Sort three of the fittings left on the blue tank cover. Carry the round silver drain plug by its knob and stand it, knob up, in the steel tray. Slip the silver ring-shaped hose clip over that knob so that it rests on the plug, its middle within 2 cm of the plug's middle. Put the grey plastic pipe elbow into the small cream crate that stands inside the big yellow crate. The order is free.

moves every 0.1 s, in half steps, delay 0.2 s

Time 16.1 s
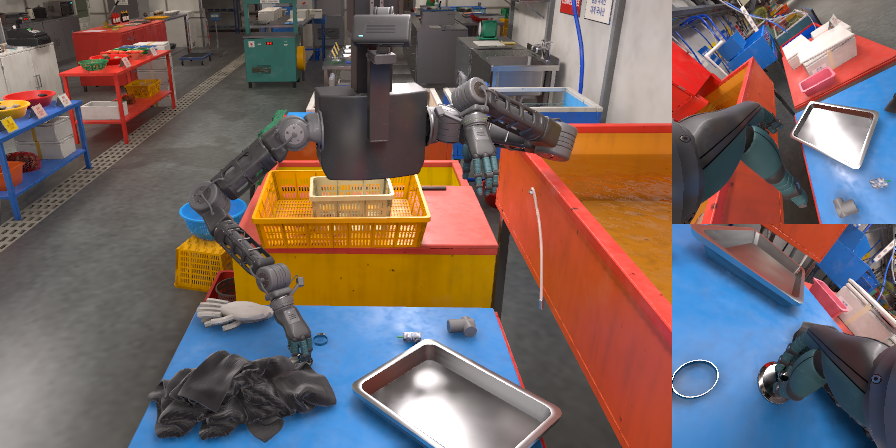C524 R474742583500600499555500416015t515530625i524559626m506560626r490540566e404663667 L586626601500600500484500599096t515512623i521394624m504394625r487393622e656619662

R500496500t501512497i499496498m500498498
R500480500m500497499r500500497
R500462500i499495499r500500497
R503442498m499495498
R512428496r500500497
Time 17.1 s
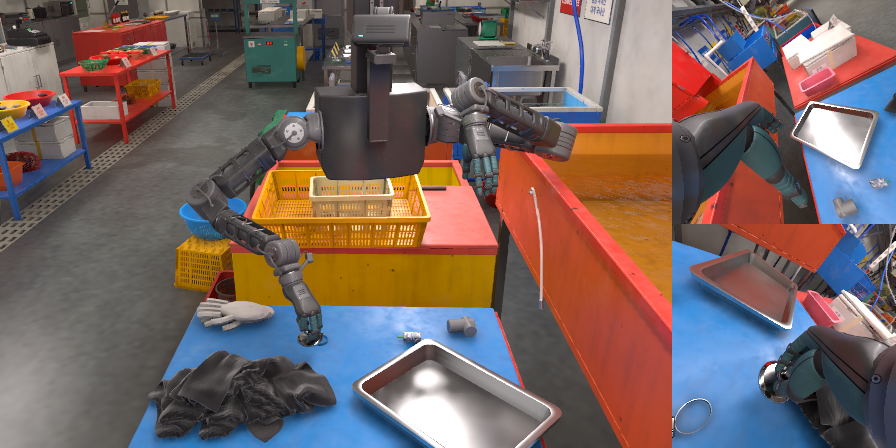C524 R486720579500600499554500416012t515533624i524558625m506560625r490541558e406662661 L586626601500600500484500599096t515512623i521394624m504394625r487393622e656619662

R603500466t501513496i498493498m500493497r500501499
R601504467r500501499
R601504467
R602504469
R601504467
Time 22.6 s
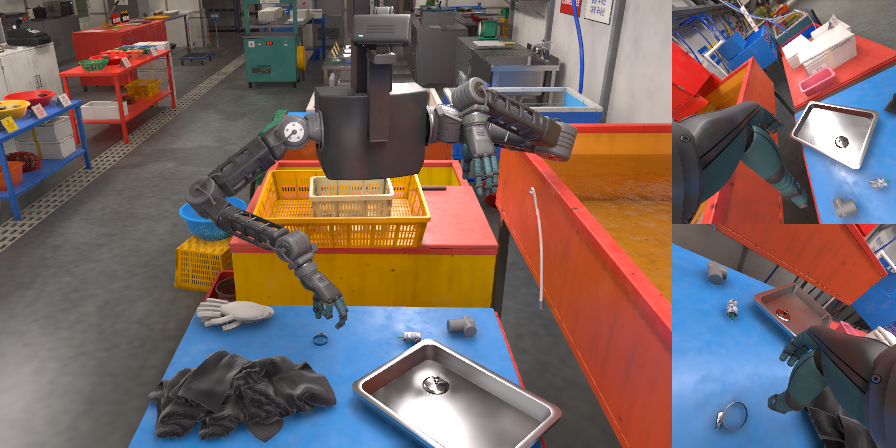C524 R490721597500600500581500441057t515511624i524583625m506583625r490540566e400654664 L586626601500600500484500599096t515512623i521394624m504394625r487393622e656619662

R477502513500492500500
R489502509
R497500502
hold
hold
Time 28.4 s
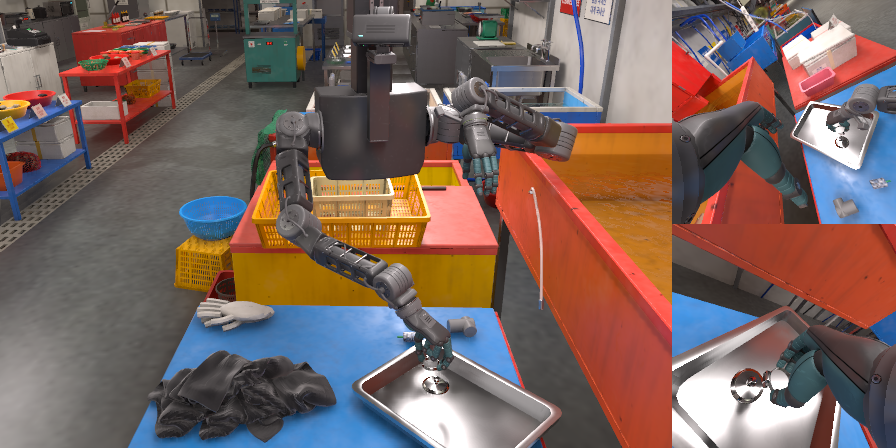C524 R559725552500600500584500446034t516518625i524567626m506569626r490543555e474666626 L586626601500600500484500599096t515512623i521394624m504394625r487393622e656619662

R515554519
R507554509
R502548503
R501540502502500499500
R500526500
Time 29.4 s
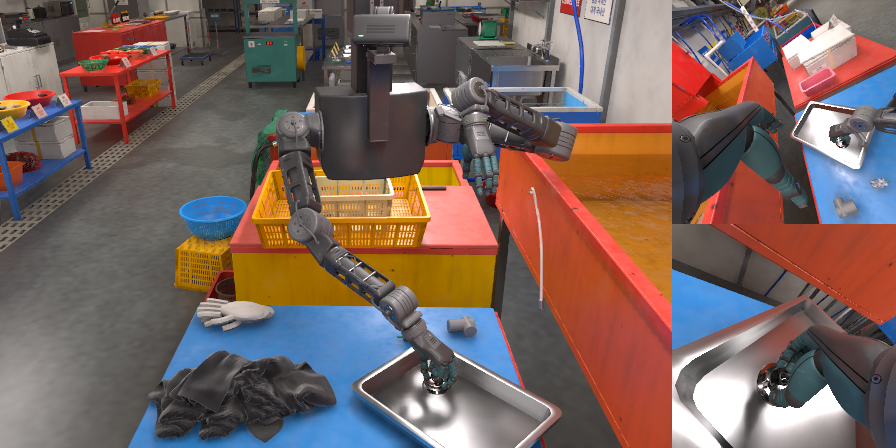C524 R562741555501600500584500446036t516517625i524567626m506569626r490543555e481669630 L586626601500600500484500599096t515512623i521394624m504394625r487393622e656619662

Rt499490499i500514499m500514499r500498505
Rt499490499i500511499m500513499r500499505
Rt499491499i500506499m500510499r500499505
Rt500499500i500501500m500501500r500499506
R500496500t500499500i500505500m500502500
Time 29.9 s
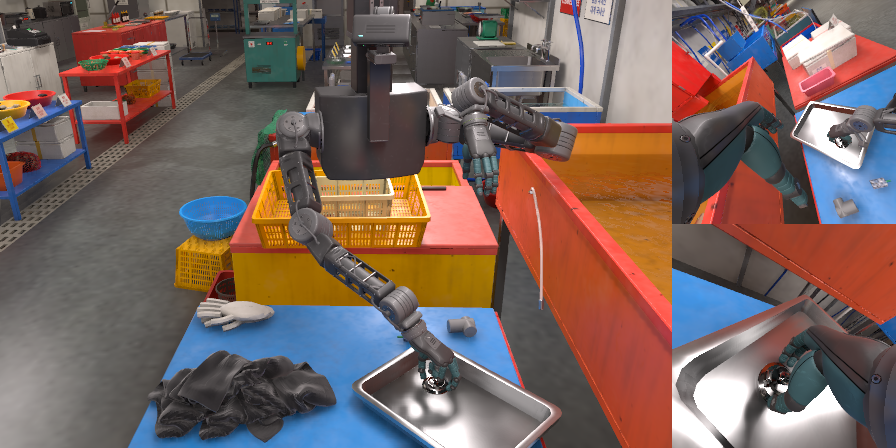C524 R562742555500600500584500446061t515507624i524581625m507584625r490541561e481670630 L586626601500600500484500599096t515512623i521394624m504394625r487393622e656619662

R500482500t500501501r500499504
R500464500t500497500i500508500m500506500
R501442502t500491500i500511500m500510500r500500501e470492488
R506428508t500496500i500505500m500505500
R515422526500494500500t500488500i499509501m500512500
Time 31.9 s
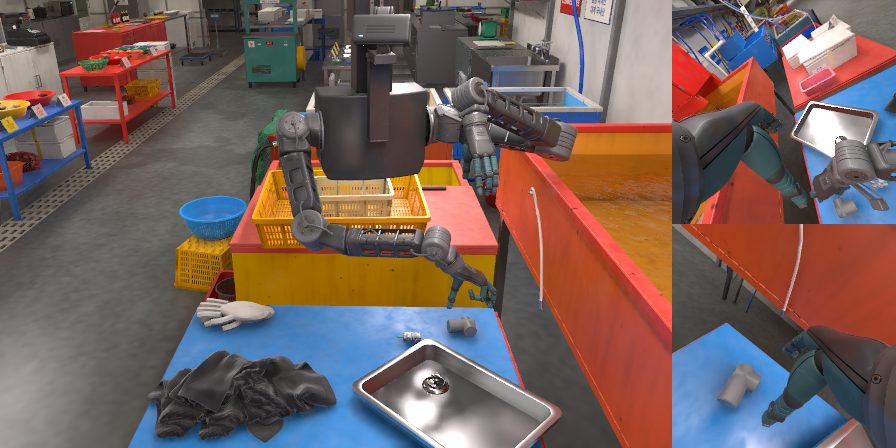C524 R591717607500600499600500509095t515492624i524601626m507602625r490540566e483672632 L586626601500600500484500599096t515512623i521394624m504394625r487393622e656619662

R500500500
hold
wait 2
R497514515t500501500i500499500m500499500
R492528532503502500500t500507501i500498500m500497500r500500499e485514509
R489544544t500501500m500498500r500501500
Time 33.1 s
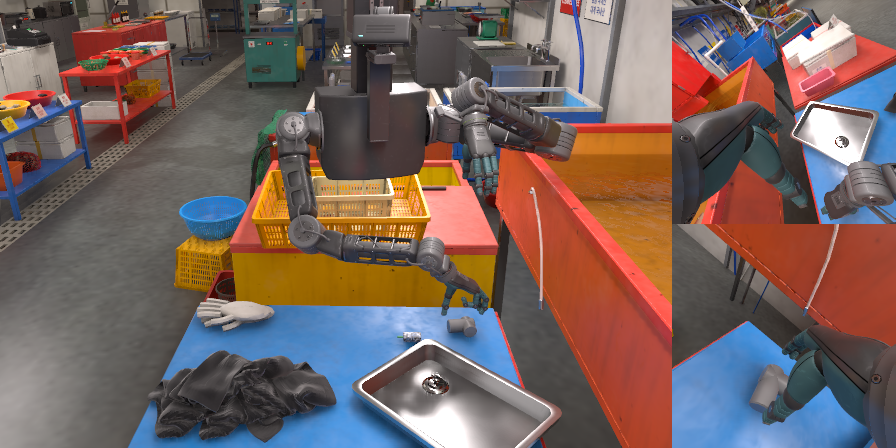C524 R589733618500600500600500509091t515494624i524599626m507600625r490540567e479679639 L586626601500600500484500599096t515512623i521394624m504394625r487393622e656619662

R500534500t500505500
R500520500t500504500i500496500m500495500
R500508500t500504500i500497500m500495501
Rt500505500i500497500m500495500
Ri500497500m500495500
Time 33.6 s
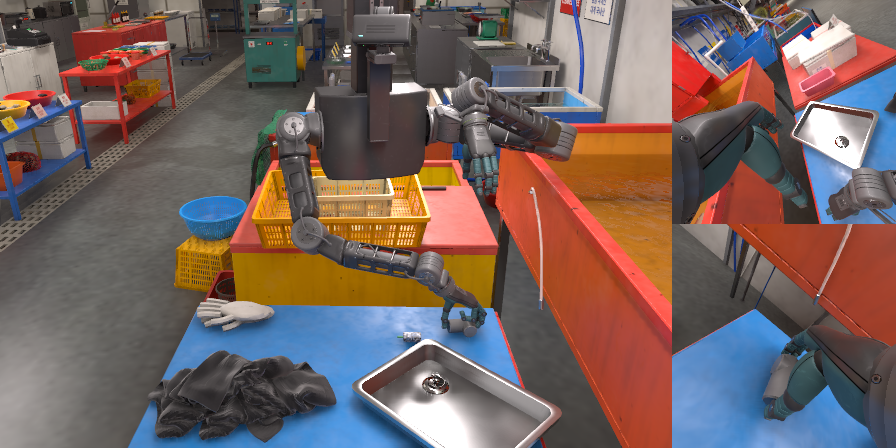C524 R589742618500600500600500508079t515499625i524594626m507593625r490540567e480680641 L586626601500600500484500599096t515512623i521394624m504394625r487393622e656619662

R499500498t500504500i500497500m500495500
Rt500499500i500497500m499500500
Ri500497500m500501500
Ri500496500
Ri500501500
R500498500t500511501i500498500m500495500r500500499
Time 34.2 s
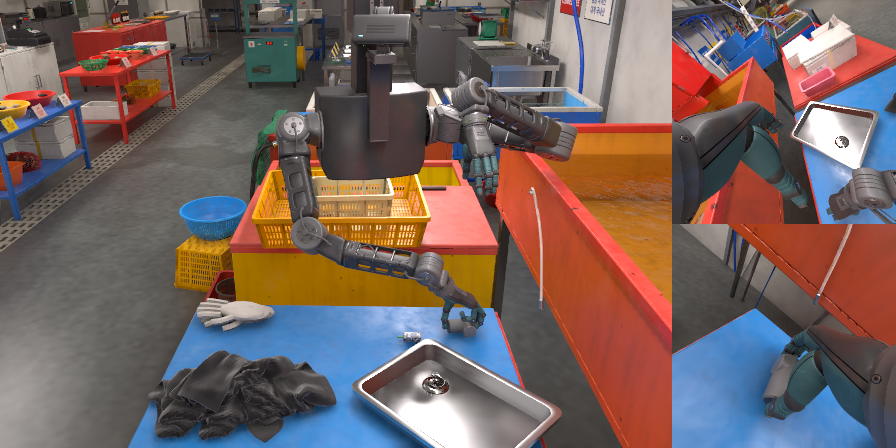C524 R588742618500600500600500508074t515501624i524589626m506590625r490540567e480680641 L586626601500600500484500599096t515512623i521394624m504394625r487393622e656619662

R500484500t501521500i499493500m500490499r500500497
R500464500t501528498i499487500m500486498
R502446499t501526498i499487500r500500497
R500432500t501526498i499486500m500486498r500500497
R495418506500494500500r500500497
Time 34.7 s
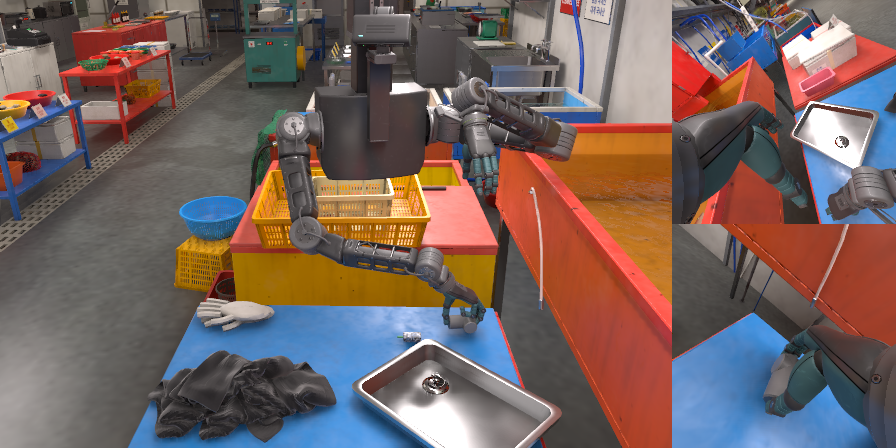C524 R589733618500600500600500508069t515505625i524589626m507589625r490540563e479679639 L586626601500600500484500599096t515512623i521394624m504394625r487393622e656619662

R489408511500488500500r500500497
R476410521500484500500
R463418531500480500500r500501497
R449434545501476502500
R442446553501476502500e449488486
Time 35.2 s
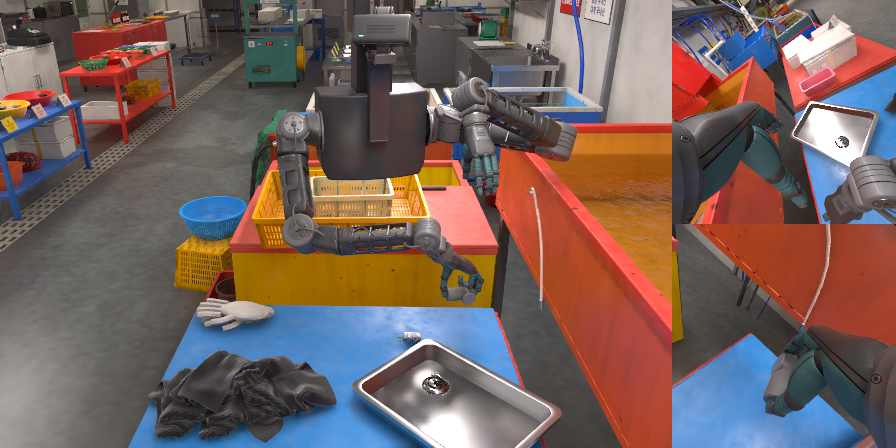C524 R583712622500600500598500519069t515505625i524589626m507589625r490541559e473675634 L586626601500600500484500599096t515512623i521394624m504394625r487393622e656619662

R436456558500476500500r500501498
R433464560500476500500
R431468561501476502500
R431468561501476502500
R436468558501476502500
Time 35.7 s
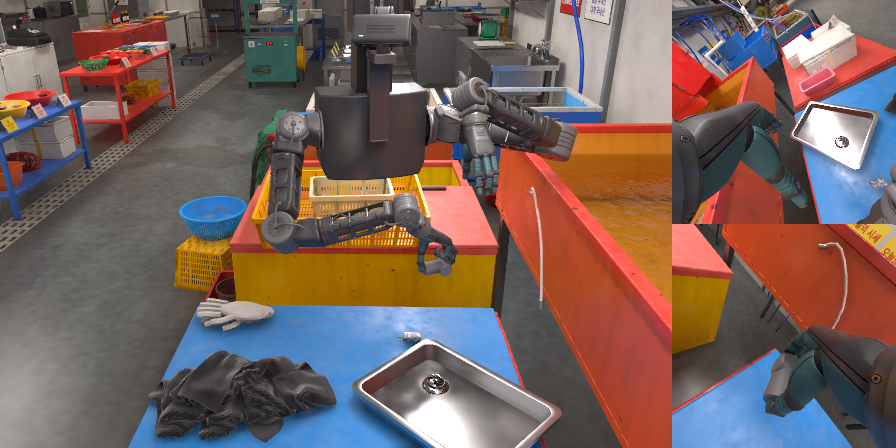C524 R566700637500600499591500541069t515505625i524589626m507589625r490542556e458673632 L586626601500600500484500599096t515512623i521394624m504394625r487393622e656619662

R442472553501476502500
R452476542501480502500
R463482531500486500500
R481490518
hold
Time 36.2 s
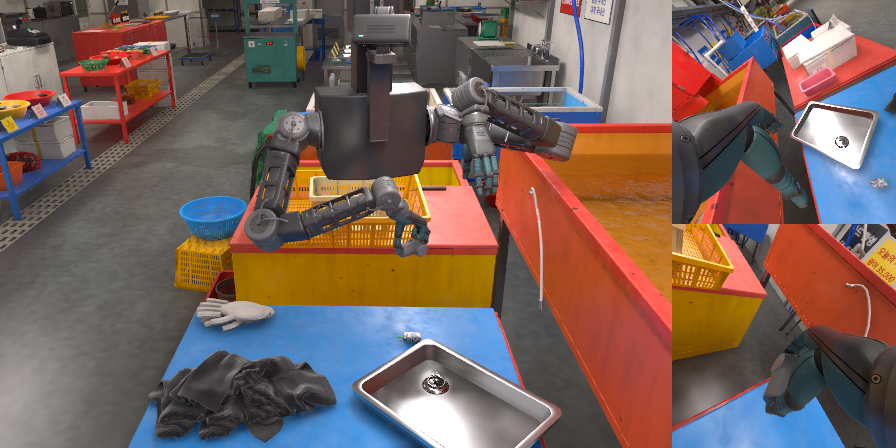C524 R551693650500600499582501557069t515505625i524589626m507589625r490542556e448671633 L586626601500600500484500599096t515512623i521394624m504394625r487393622e656619662

R501500502503500500500
hold
hold
B499500500
B496500498
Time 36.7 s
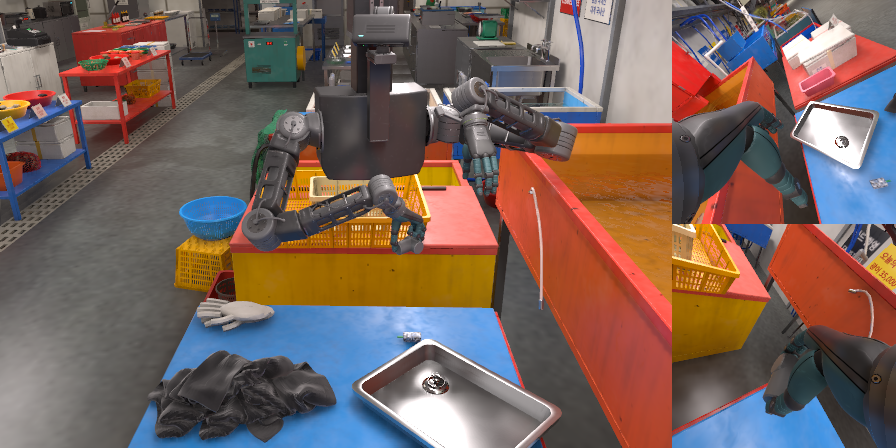C524 R551693651500600500582500558069t515505625i524589626m507589625r490542556e447671633 L586626601500600500484500599096t515512623i521394624m504394625r487393622e656619662

B492502496
B486503493
B479504490
R497500502 B473505487
B468506485
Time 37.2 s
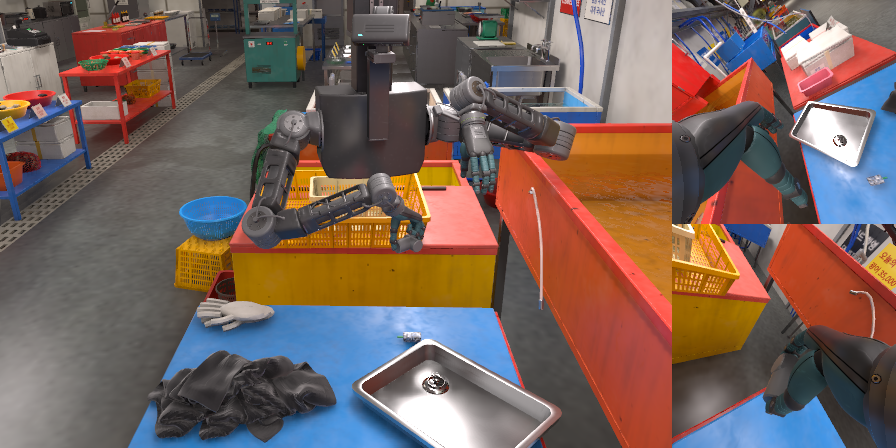C524 R550692656500600500583500556069t515505625i524589626m507589625r490542556e446671641 L584626606500600500486500599096t515512623i521394624m504394625r487393622e655619665

B463507482
B457507479
B452507477
B447507475
Rt500525498i500486500m499486498r500501500 B443506473
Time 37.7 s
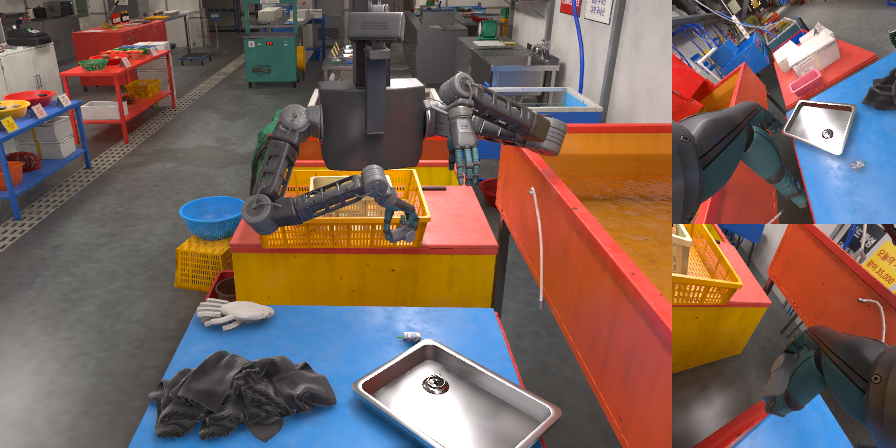C524 R546692676500600500587500550069t515505625i524589626m507589625r490542556e442671668 L578626623500600500493500600096t515512623i521394624m504394625r487393622e652619677

B439506471
B436505470
B433503469
B430502468
B428500467
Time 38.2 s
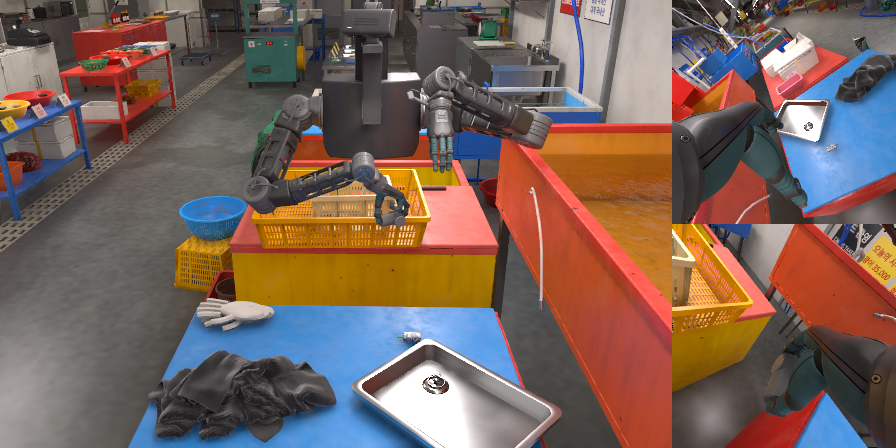C524 R541692708500600500592500540069t515505625i524589626m506589625r490543556e437671712 L567626652500600500504500600096t515512623i521394624m504394625r487393622e647619698

B427498466
B427497466
B427495466
B427492466
B429491466
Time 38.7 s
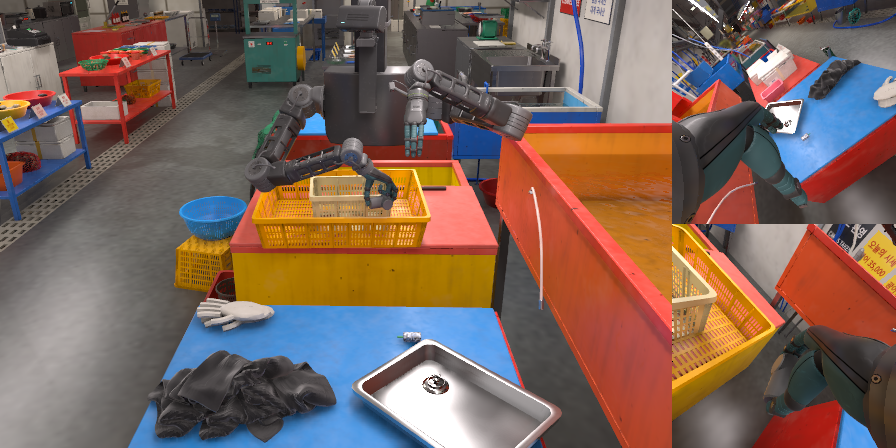C524 R536692747500600500596500528069t514505625i524589626m506589625r490543556e432671763 L554626688500600500517500599096t515512623i521394624m504394625r487393622e639618723

B431490467
B434488469
B437487470
B440486471
B444486473
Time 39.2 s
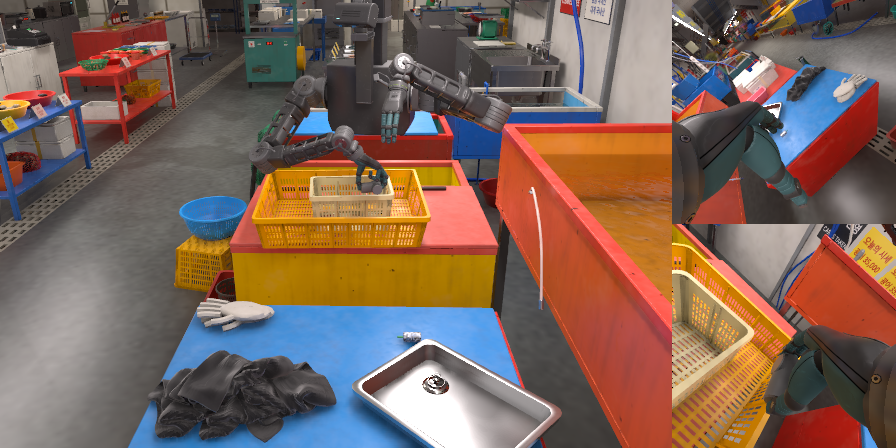C524 R529693784500600500599500516069t514505625i524589626m506589625r490543556e429671813 L540626724500600500529500596096t515512623i521394624m504394625r487393622e629618748

Rt502526498i499486500 B449486475
B454486477
B459487480
B464488482
B469489485
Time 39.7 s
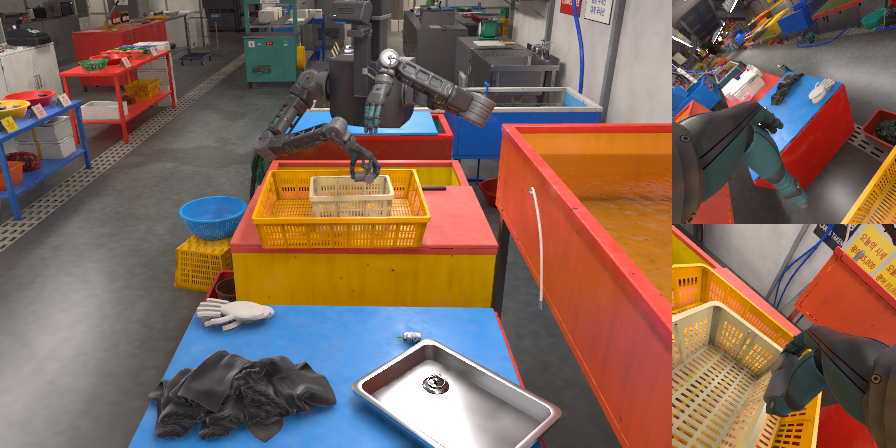C524 R525693815500600500600500506069t515505625i524589626m506589625r490543556e428671851 L530626754500600500538500593096t515512623i521394624m504394625r487393622e621619768

B475491487
B481492490
B486494493
B492497496
hold
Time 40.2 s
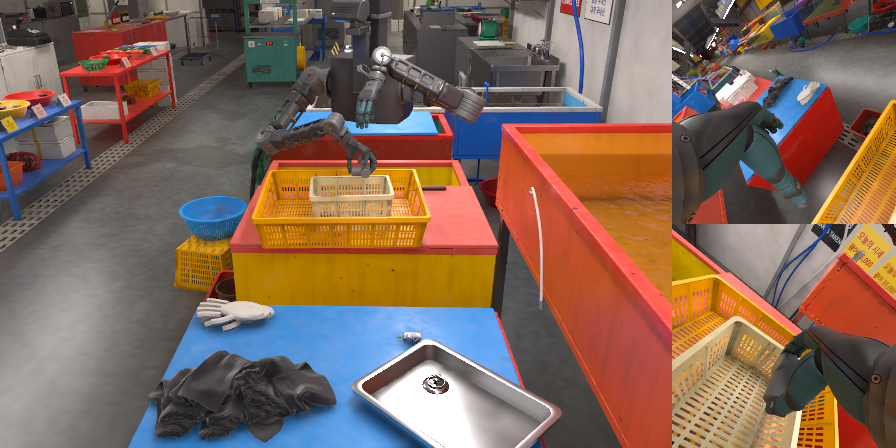C524 R523693828500600500600500502069t515505625i524589626m506589625r490543556e427671870 L525626767500600500542500591096t515512623i521394624m504394625r487393622e617619778

hold
hold
hold
R491520507
R480540510
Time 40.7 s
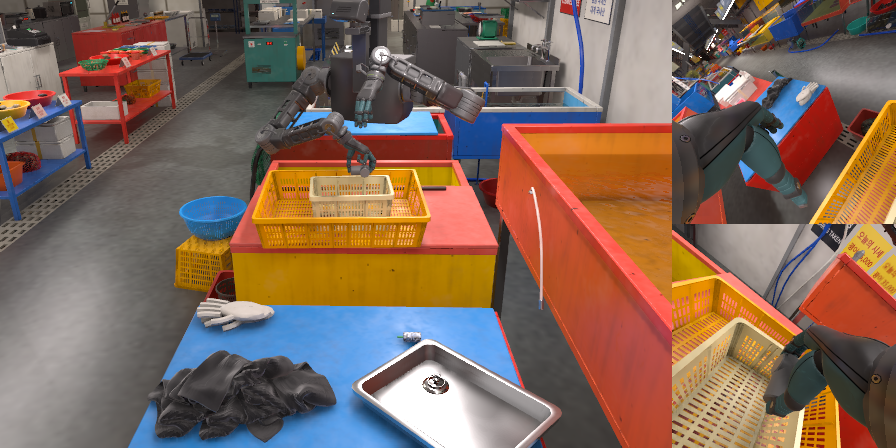C524 R523693828500600500600500502069t515505625i524589626m506589625r490543556e427671870 L525626767500600500542500591096t515512623i521394624m504394625r487393622e617619778

R480562513500502500500
R488580507
R495596504
R499606498
R500610500
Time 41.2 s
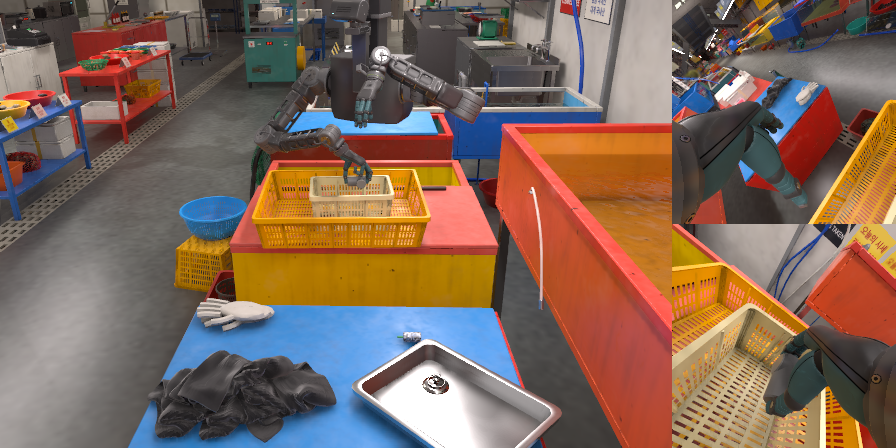C524 R519714830500600501600500502069t515505625i524589626m506589625r490543556e425675881 L525626767500600500542500591096t515512623i521394624m504394625r487393622e617619778

R500608500
R500598500498502501500
R500584500
R499568498
R499552498
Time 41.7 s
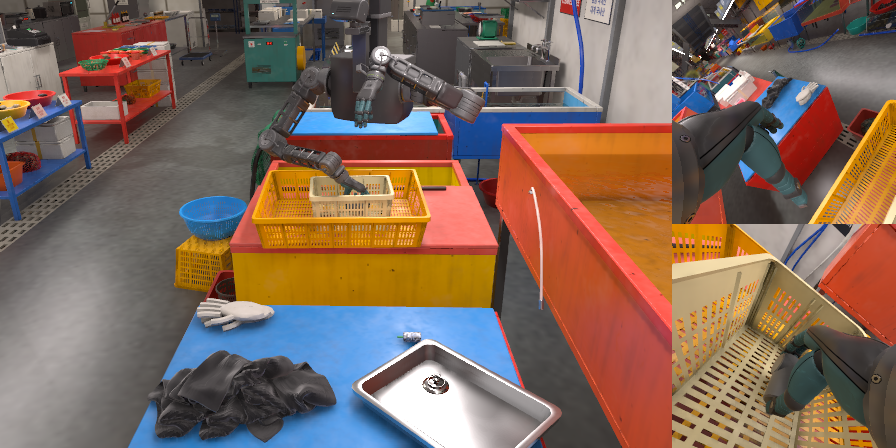C524 R519738830500600500600500501069t515505625i524589626m506589625r490543556e429681886 L525626767500600500542500591096t515512623i521394624m504394625r487393622e617619778

R500534500
R500520500t502519499i499490500m500489499
R500510500t501506500i500496500m500496500
R500504500t500499500i500501500m500501500
Rt499497500i500504500m500504500
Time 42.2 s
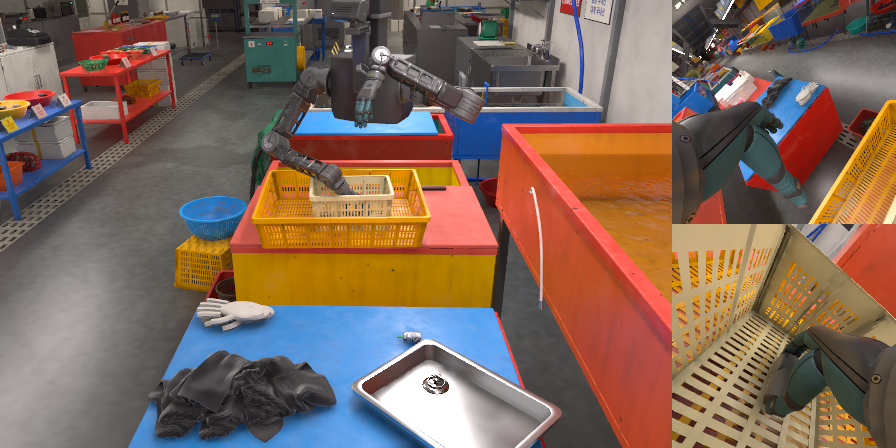C524 R519747830500600500600500501070t516504625i524589626m506589625r490543556e432682887 L525626767500600500542500591096t515512623i521394624m504394625r487393622e617619778

Rt499496500i500505500m500506500
Rt500491500i500510500m500511500r500498504
Rt500493500i500507500m500508500r500499505
Ri500504500r500499505
Rr500499505
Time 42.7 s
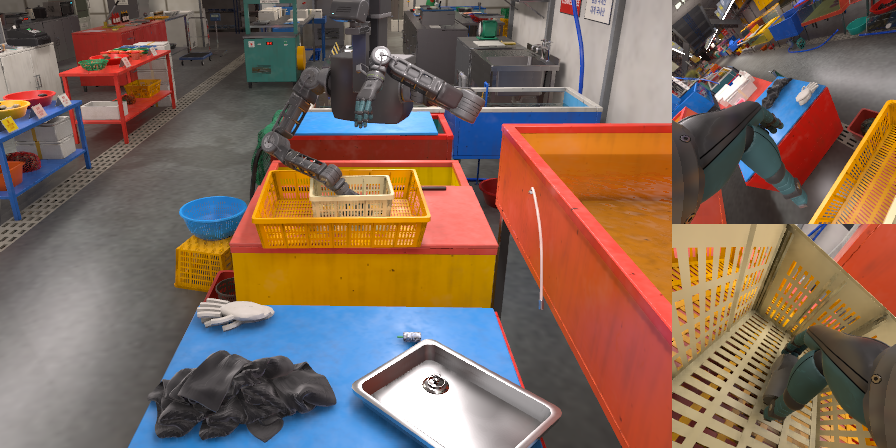C524 R519747830500600500600500501091t515494625i524600626m506600625r490542560e432682887 L525626767500600500542500591096t515512623i521394624m504394625r487393622e617619778

R500498500t500499500i500501500r500499505
R500482500r500499504
R500462500t500498500i500503500m500503500
R499442498
R500428500t500497499i500503499m500504500
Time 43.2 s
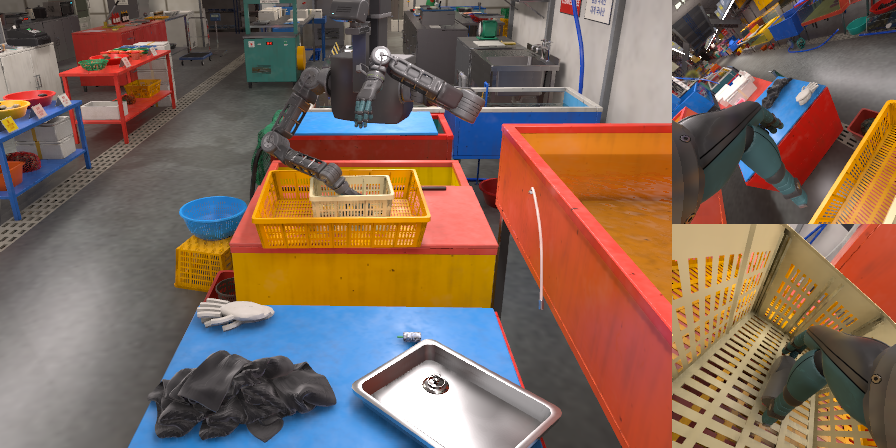C524 R519742830499600500600501501096t515492624i524603625m506602625r490540566e431682887 L525626767500600500542500591096t515512623i521394624m504394625r487393622e617619778

R501414502
R500406500t500497499i500504499m500503500
R500402500
R500402500
R501402502
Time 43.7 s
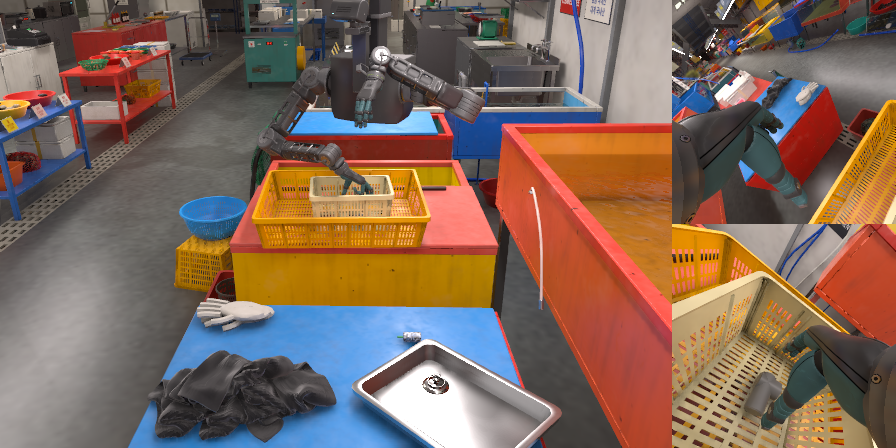C524 R519720830500600500600500501096t515488623i524605625m507606626r490540566e426677883 L525626767500600500542500591096t515512623i521394624m504394625r487393622e617619778

R501404502
R500412500
R500424500
R500442500502498499500
R500456500
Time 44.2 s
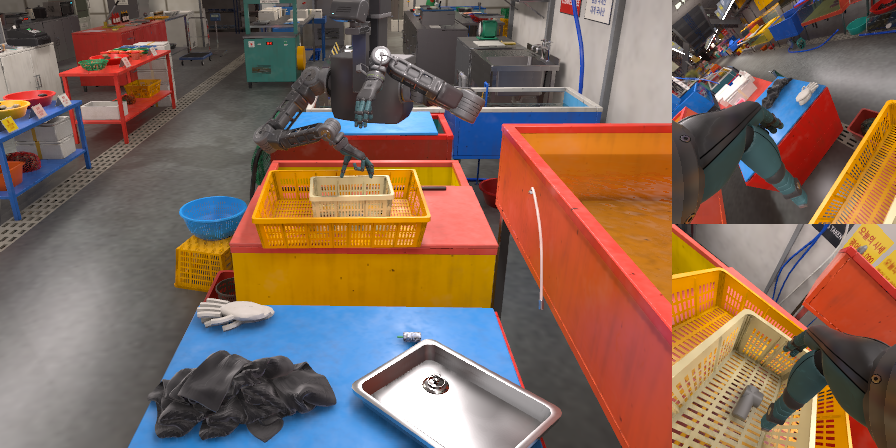C524 R519695830499600500600501501096t515488623i524606624m507606625r490540566e424672876 L525626767500600500542500591096t515512623i521394624m504394625r487393622e617619778

R500476500500500500500
hold
hold
hold
hold
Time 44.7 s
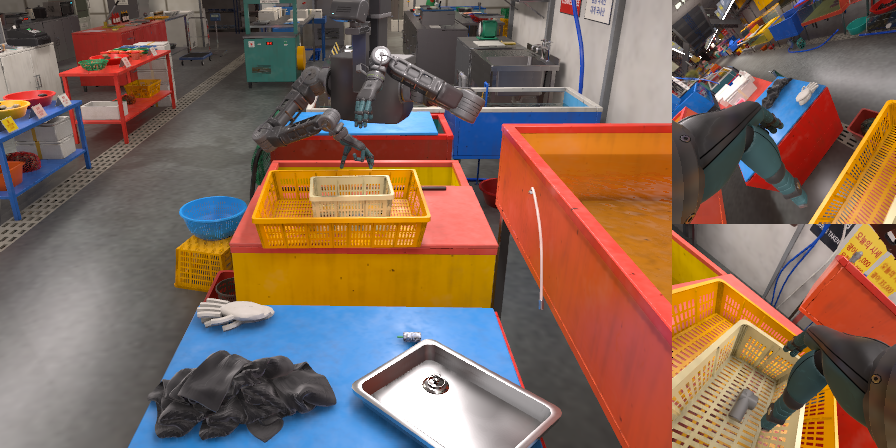C524 R519690830500600500600500501096t515488623i524606624m507606625r490540566e424670873 L525626767500600500542500591096t515512623i521394624m504394625r487393622e617619778

hold
hold
hold
hold
hold
